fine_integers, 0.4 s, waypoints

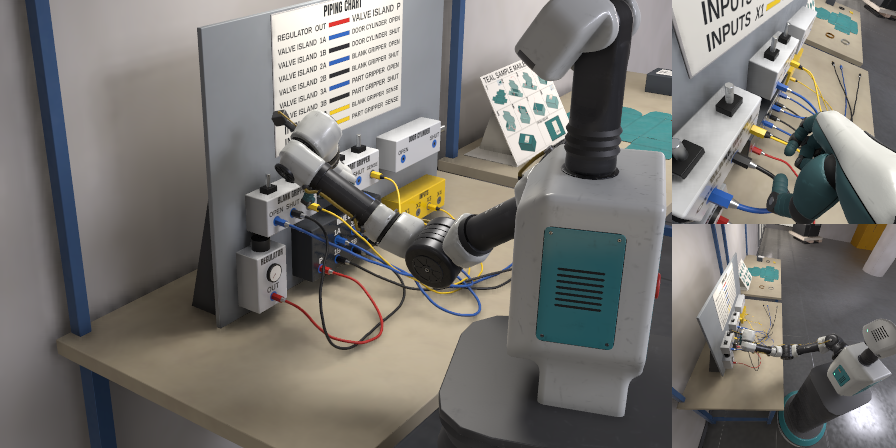R 528 -513 257, 33 -7 -94, -33 -94 -5, 12, tips 17 28 107, 17 66 108, 7 43 74, -10 40 66, -21 39 60. Base. Camera -34 1105 963, 28 -87 -40, -95 -30 -1
52829,-51337,25745,30418,-5297,5375,1218,1715,2761,10680,1747,6630,10792,663,4327,7419,-969,4040,6577,-2146,3869,5980,0,0,0

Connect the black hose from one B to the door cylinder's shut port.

52729,-51542,25692,30431,-5307,5369,1206,1734,2727,10666,1757,6631,10771,663,4356,7385,-975,4041,6549,-2125,3863,5982,-915,-2336,0
